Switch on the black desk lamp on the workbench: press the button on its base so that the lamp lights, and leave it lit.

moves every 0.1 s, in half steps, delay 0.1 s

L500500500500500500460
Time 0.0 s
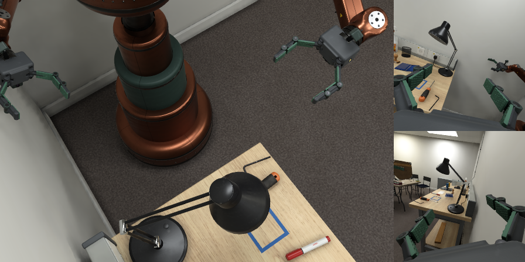C564 R381738388568507427435458436138e329749525 L545732400421507440439489579138e565703518

L488508492502496498460
L473520479506488494460
L449536461510480490460
L427548448516472486460
L410558438518468484460
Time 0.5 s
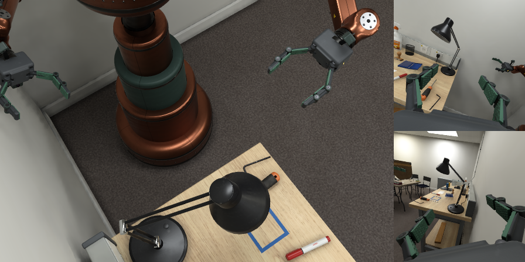C564 R381738388568507427435458436138e330749525 L540735396425511435434489574111e564704519

L398566431520464485460
L392568429520464485460
L388566429522466483460
L384564433522468483460
L382562435520470483460
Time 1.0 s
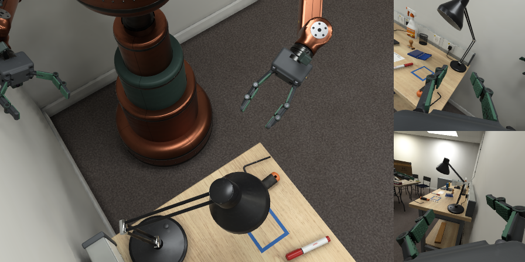C564 R381738388567507427435458436138e330749525 L520748383443528423418487556065e561709520

R498500500 L380562437520470485460
L378560439520472485460
L378558439520476485460e525460327
L382558441520478485467e507468314
L386560441520480485500
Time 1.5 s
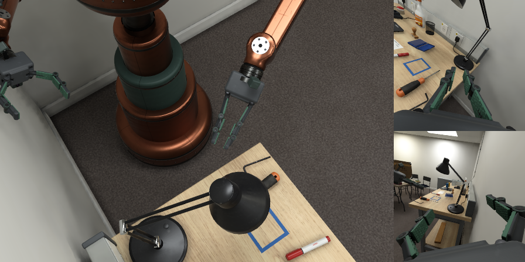C564 R380738388567507426435458436138e330749525 L496760370461543419408489539020e566706498

L388562439520482483500
L388562433518486482500
L388562427518488482500
L400560421518490484500
L414554420516492486500
